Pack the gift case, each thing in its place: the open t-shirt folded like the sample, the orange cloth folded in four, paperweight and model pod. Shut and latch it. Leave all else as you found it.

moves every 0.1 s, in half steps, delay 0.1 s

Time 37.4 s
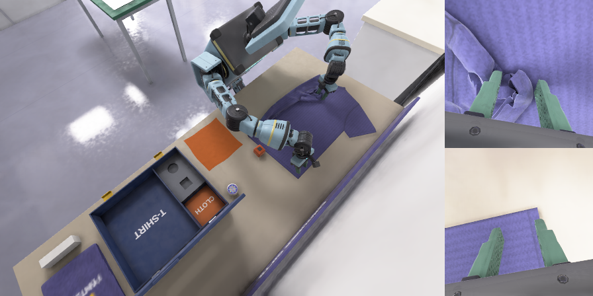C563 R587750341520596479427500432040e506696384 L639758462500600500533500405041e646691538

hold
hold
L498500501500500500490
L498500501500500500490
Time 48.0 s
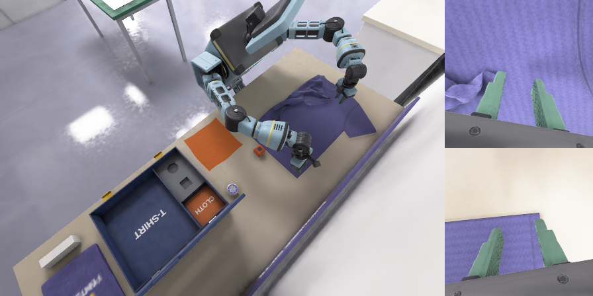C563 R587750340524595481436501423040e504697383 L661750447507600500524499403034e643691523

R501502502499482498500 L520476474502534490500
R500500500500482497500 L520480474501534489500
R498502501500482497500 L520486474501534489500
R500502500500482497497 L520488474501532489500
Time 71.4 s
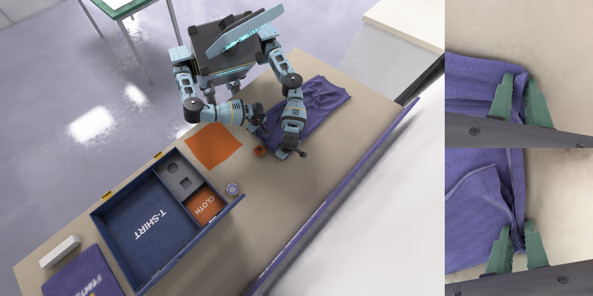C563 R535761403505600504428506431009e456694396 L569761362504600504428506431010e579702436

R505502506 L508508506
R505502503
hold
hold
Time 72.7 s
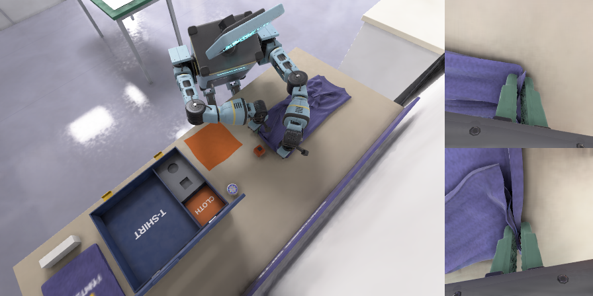C563 R538758406504600503428505431007e458698396 L572758365504600503428505431007e585701438

R523464523499500498500 L524462521499500498500
R524460524 L525460523
R525458523499500498500 L525460523499500498500
R525460523 L525458523
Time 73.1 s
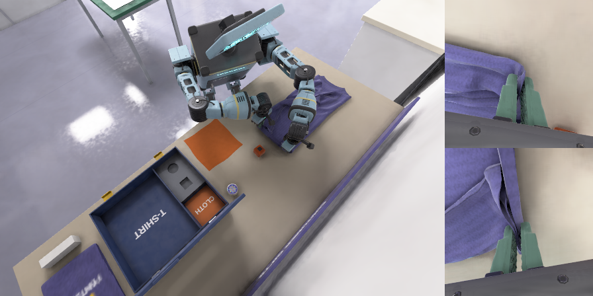C563 R542751410505600503428505431007e463694398 L577751370505600502428505431007e594696443

R525458523499500498500 L525458523
R524458524 L527460524499500498500e531468523
R524460524499500498500 L527460524
R524460524 L524458524
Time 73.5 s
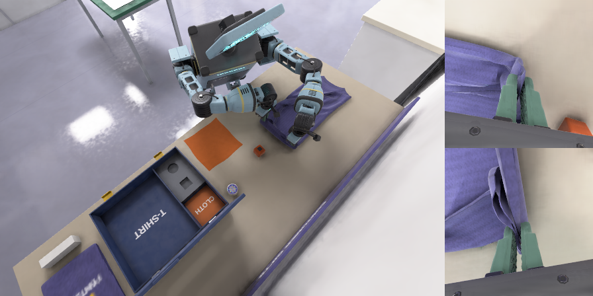C563 R548741416506600502428506431007e468689401 L582741375506600501428505431007e601690449

R524460524499500498500 L524460524499500498500
R525458523 L525460523
R524460524499500498500 L525460523
R523462523 L524462521
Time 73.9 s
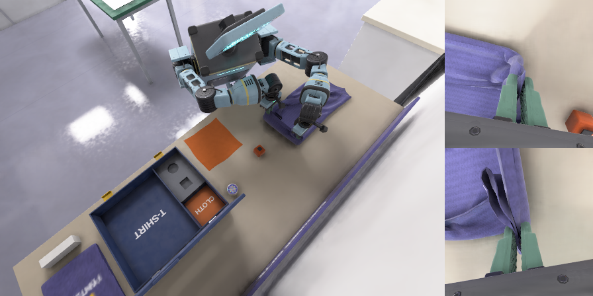C563 R553732421507600501428506431007e474685405 L588733380506600500428505431007e606686454

R521466518 L521468518499500498500
R516474515499500498500 L518474514
R508484509 L511484509
R503494503
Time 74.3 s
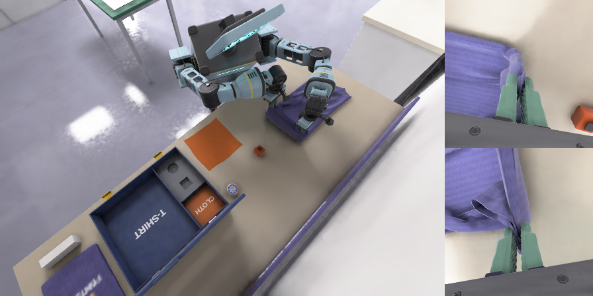C563 R556726424508600500428505431007e477682408 L591727384507600500428505431007e609684457

hold
hold
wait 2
B498503500
B496509500
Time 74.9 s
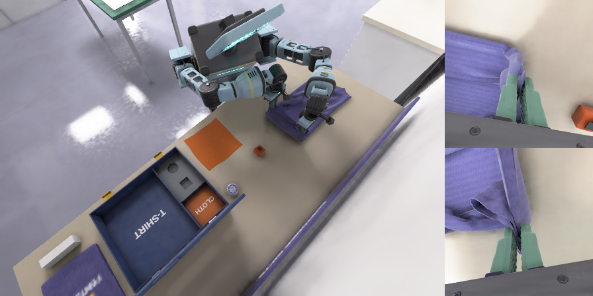C563 R556727425508600500428506431007e478682409 L591727384507600500428505431007e609684458

B493515500
B491520500
B489524500
B487527500
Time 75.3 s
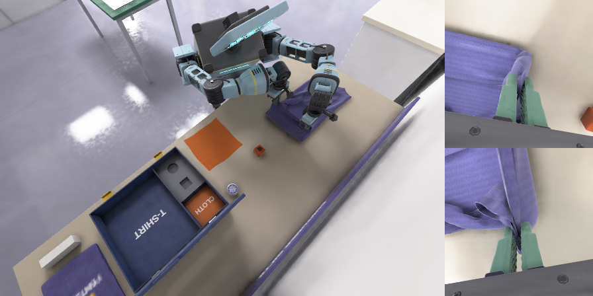C563 R563727431508600500428506431007e484682415 L598727390507600500428505431007e616684464

B485531500
B484534500
B483535500
B483536500
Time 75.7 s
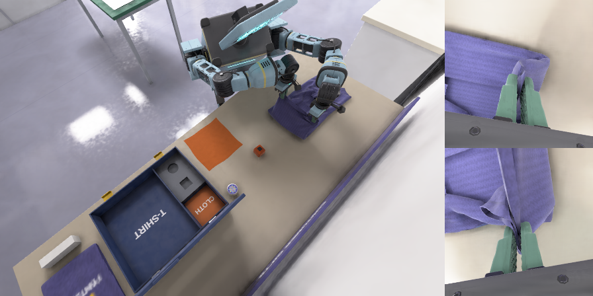C563 R576727443508600500428506431007e496682426 L611727403507600500428505431007e627684475

B483536500
B483534500
B485531500
B486529499
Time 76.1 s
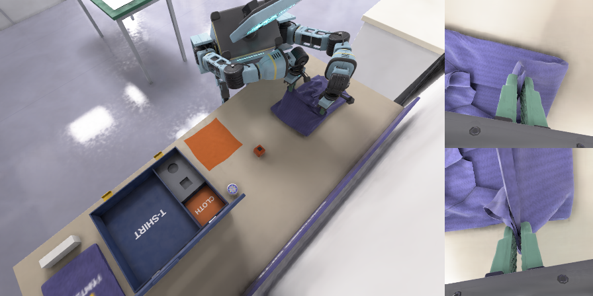C563 R587726454508600500428505431007e508682438 L622727413507600500428505431007e639684486

B488525499
B490521500
B493516501
R499500498 B495511500
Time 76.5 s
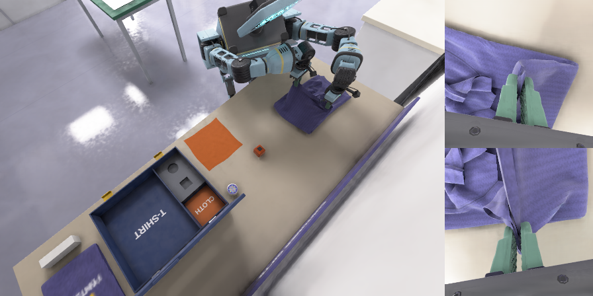C563 R595726461508600500428505431007e515682445 L629727420507600500428505431007e647684494

hold
B499501500
B499501500
hold
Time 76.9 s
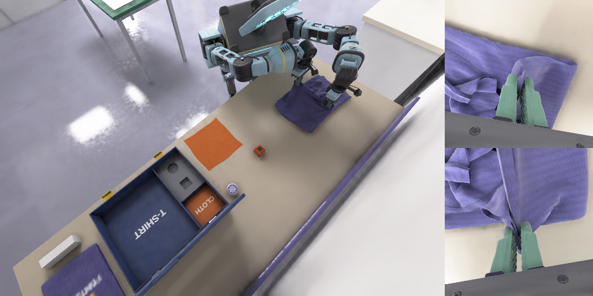C563 R595726462508600500428506431007e516682446 L630727421507600500428505431007e648684495

B499503500
B498504500
B498505500
B498505500
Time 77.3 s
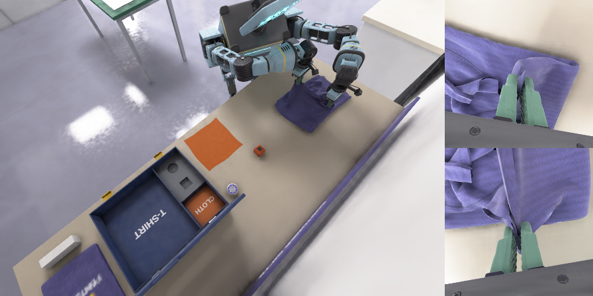C563 R597726463508600500428506431007e517682447 L632727422507600500428505431007e649684496

B497506500
B497506500
B497507500
B496508500
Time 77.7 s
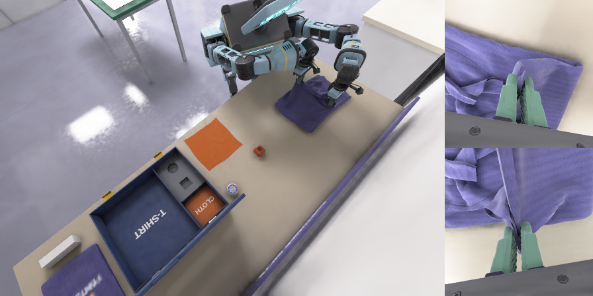C563 R599726465508600500428506431007e520682449 L634727424507600500428505431007e651684498

B496508500
B496508500
B496509500
B495509500
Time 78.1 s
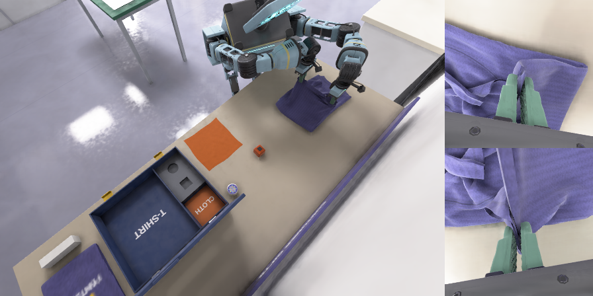C563 R602726468508600500428506431007e523682452 L636727427507600500428505431007e654684501

B495509500
B496510500
B496510500
L502500499 B495510500
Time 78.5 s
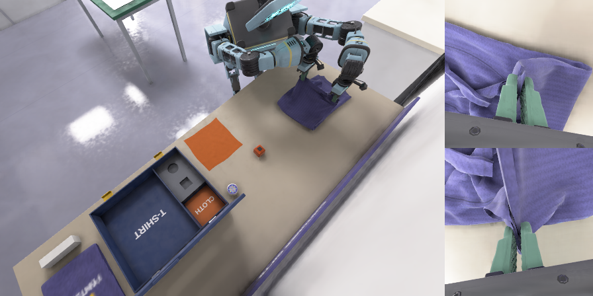C563 R605727471508600500428506431007e526682455 L640727430507600500428505431007e658684504

B495509500
B496509500
B496509500
B496509500
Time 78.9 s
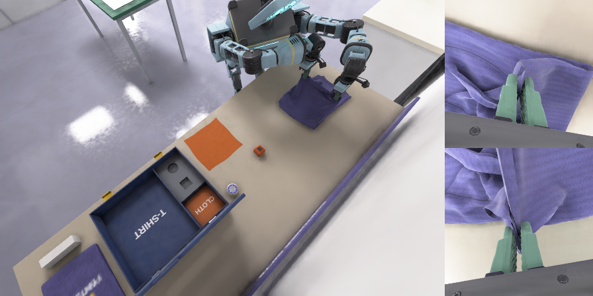C563 R608726474508600500428506431007e529682458 L643727433507600500428505431007e661683507

B496509500
B496508500
B496508500
B496507500
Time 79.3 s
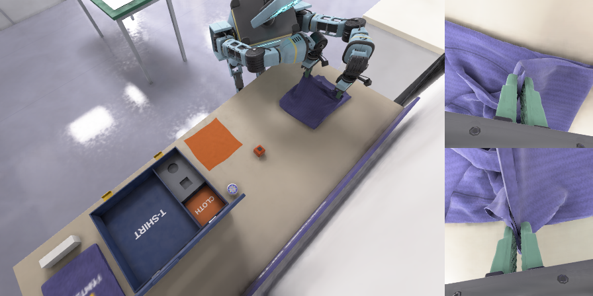C563 R611726477508600500428506431007e532682461 L646727436507600500428505431007e664683510

B497506500
B497506500
B497506500
B498505500
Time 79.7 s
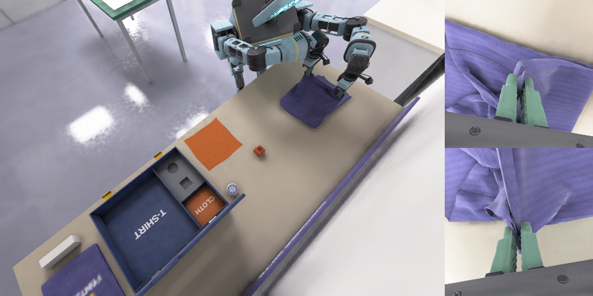C563 R614727479508600500428506431007e534682463 L649727439507600500428505431007e666684512

B499503500
B499503500
hold
B499501500
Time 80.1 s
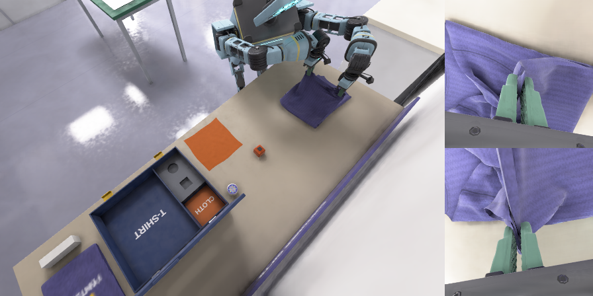C563 R615727480508600500428506431007e535682464 L649727439507600500428505431007e667684513

hold
hold
hold
hold
hold
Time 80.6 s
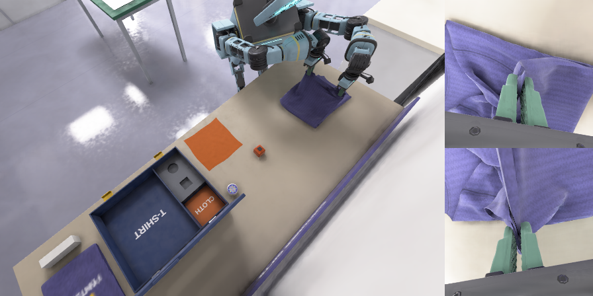C563 R615727480508600500428506431007e535682464 L649727439507600500428505431007e667684513

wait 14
R505506506503500497500 L507506505502500499500
R513512512505500493500 L513510512503500497500
R523518520506498492500 L523518520503500495500
R527522524508498488500 L527522524505498493500
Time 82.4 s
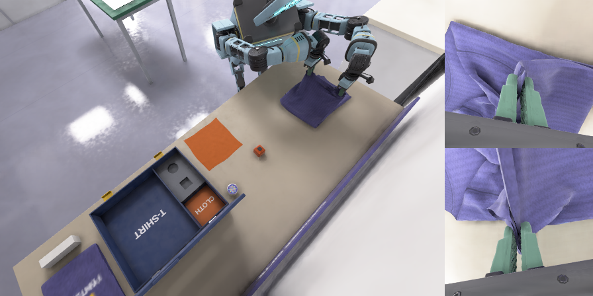C563 R618730484513599504429512431007e536684464 L653730443510599502428508431007e669684515

R528526526509500486500 L529526527506498492500
R529528527509500486500 L529528527508500491500
R531530529509498486500 L531530526508500491500
R529530527509498486500 L530528525506498492500
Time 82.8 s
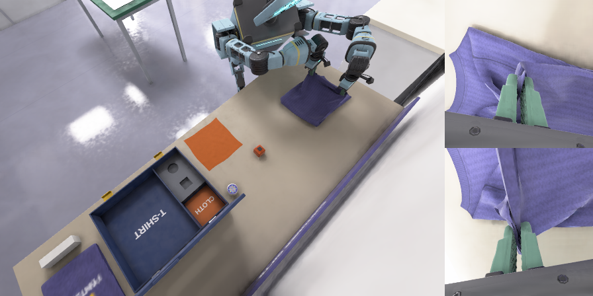C563 R624735489521597510431522431007e538691464 L659735448516599507429516431007e673687518

R528530526511498485500 L531528526506498492500
R527530524509498486500 L527530527506500492500
R527532524509498489500e506526500 L527532524505500493500e516504515
R527534524509498489500 L525534523503498495500
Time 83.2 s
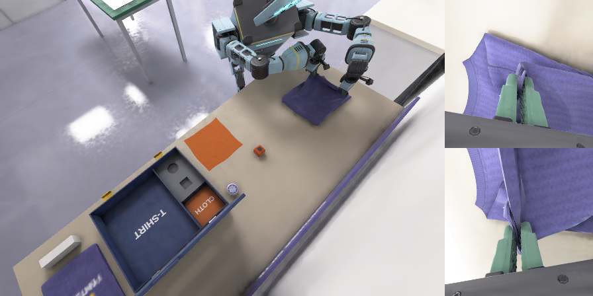C563 R630742494530594518434534432007e539697464 L665742453521597511431523432007e676689521

R525534523509500489500 L525532523503498495500
R524534521508500488500 L524534524505500493500
R521534521508498488500 L523534523505500493500
R520532520508498491500 L520532520503500495500
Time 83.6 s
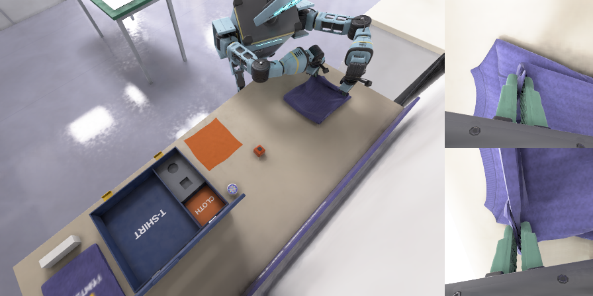C563 R636750500538589524439544435007e540705464 L671750459526596514433528432007e679692525

R517526517506500492500 L517526517503500495500
R513518512505500493500 L513520512
R505510506 L507510505502500499500
hold
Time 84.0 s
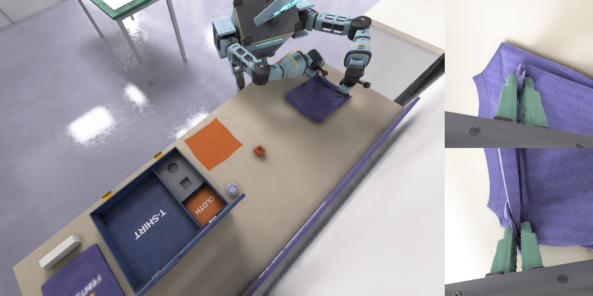C563 R638753502541587527440548436007e541709465 L673754461528595515433531432007e680694526

hold
hold
R500498500500500500509 L500500500500500500509
R503498500502500499514 L501502502500500500514
R504498502 L503500503
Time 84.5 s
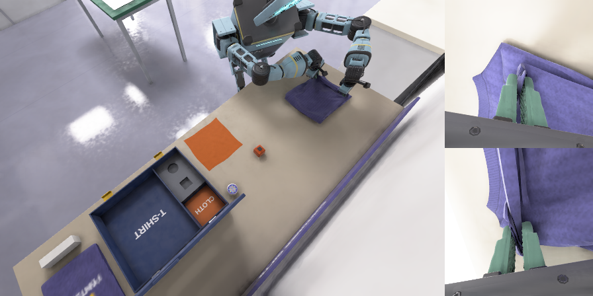C563 R638753502542587527440548436021e541710465 L673754461528595515433531432017e680694526

R505498506503500497505 L505498503500500500505
R508496509506498495500 L509498508
R512498511508498491504 L513498512500500500504
R515496514509498489500 L516496515
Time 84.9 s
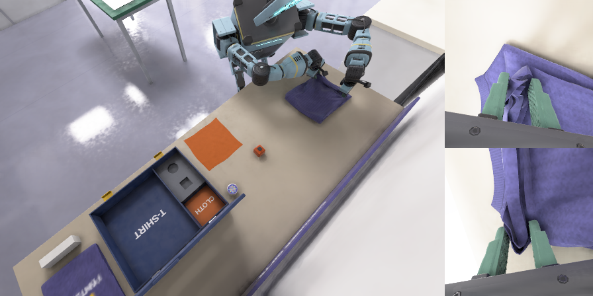C563 R639753503544585530442552437030e541712465 L675753462528595515433531432030e682694528

R516492515509498489504 L517492517500500500504
R516486515509498489500 L519486518
R516478515511498491504e501502502 L520480520500500500504
R513464512509500492500 L517468517e507480520
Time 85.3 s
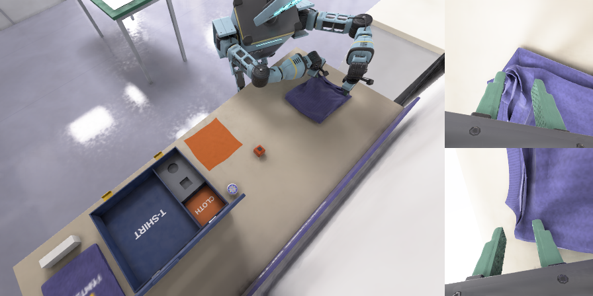C563 R643750507551578538448562441038e541714466 L679750467528595515433531432038e684693533

R507452508505500496504 L512458511500500500504
R493450498498500501500 L497454500498500501500
R481458485494502508506 L482458486498500504507
R469458474489502515500 L469454474498500507500
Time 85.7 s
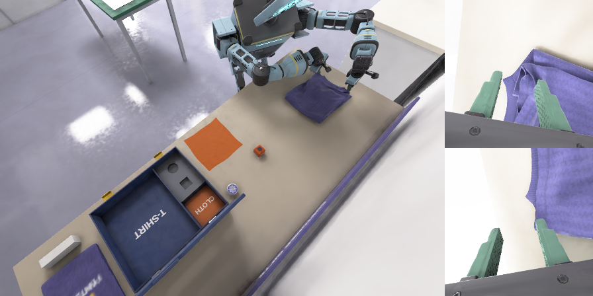C563 R643741507551577538448563442048e541708465 L679742468527595514433529432048e684689534

R460460466487502519503 L460452463497500508503
R453474462486502520500 L454470460497500508500
R449492460486502520500e478464487 L449490457497500508500
R445502455487500519500e473472484 L446500454498500507500
